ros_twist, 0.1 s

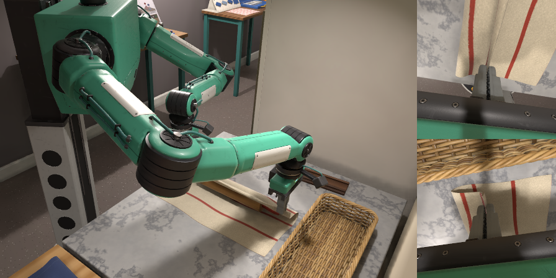R 603 -323 65, -1 1 -100, -58 -82 0, 3. L 317 -114 65, 2 1 -100, -58 -82 -2, 2. Camera 399 -1082 726, 0 86 -51, 100 2 3

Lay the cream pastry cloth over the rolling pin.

right_twist: {linear: {x: -0.026, y: -0.038, z: -0.084}, angular: {x: 0.00, y: 0.00, z: 0.00}}
right_gripper: {position: 0.005}
left_twist: {linear: {x: -0.027, y: -0.037, z: -0.078}, angular: {x: 0.00, y: 0.00, z: 0.00}}
left_gripper: {position: 0.004}
